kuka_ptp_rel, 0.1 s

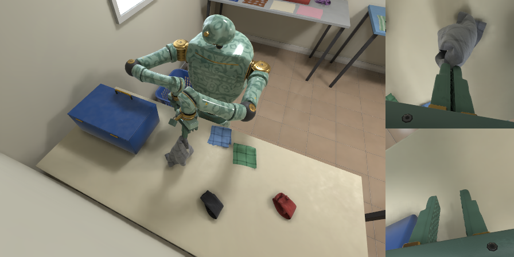R joints 101 38 -87 129 -128 113 69, 389 -124 120, 1 0 -100, 26 97 0, 28. L joints 102 6 -60 71 124 -143 82, 604 31 258, 20 -2 -98, -51 -86 -9, 2. Torso joints 229. Base. Camera 990 243 960, -51 -23 -83, -42 91 1

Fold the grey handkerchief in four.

L: PTP_REL {A1 1.82, A2 0.53, A3 -0.10, A4 0.15, A5 1.50, A6 -0.11, A7 -0.11}
L: GRIP(0.0)
